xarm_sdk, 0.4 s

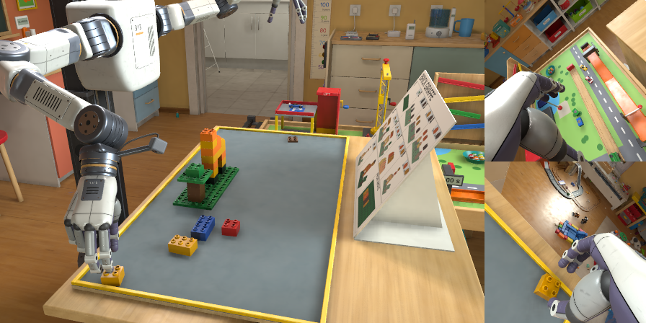R 417 -784 62, 0 0 -100, 25 -97 0, 44, tips 15 17 124, 23 76 125, 6 77 125, -10 40 66, -22 40 60. L 538 301 338, 0 0 -100, -100 0 0, 96, tips 15 12 123, 21 -106 124, 4 -106 125, -13 -107 122, -28 -104 102. Camera 807 -1339 517, -24 88 -40, 97 25 -1
right.set_servo_cartesian([417.0, -783.5, 62.4, 179.9, -0.1, 14.4])
right.set_gripper_position(391)
right.move_thumb(15.1, 17.2, 124.1)
right.move_index(23.5, 76.1, 125.1)
right.move_middle(6.3, 76.5, 124.9)
right.move_ring(-9.7, 40.2, 65.9)
right.move_little(-21.7, 39.5, 59.6)
left.set_servo_cartesian([537.8, 301.4, 337.6, 180.0, 0.0, -90.0])
left.set_gripper_position(850)
left.move_thumb(15.1, 12.0, 123.1)
left.move_index(21.1, -105.7, 124.2)
left.move_middle(4.0, -106.2, 125.3)
left.move_ring(-12.5, -106.9, 121.6)
left.move_little(-28.1, -104.4, 102.2)

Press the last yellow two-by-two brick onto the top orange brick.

right.set_servo_cartesian([418.1, -784.0, 32.5, 179.8, -0.1, 13.7])
right.move_thumb(15.4, 16.7, 124.1)
right.move_index(23.5, 76.0, 125.1)
right.move_ring(-9.8, 40.3, 65.5)
right.move_little(-21.5, 39.5, 59.7)
left.set_servo_cartesian([538.0, 301.4, 337.5, 180.0, 0.0, -90.0])
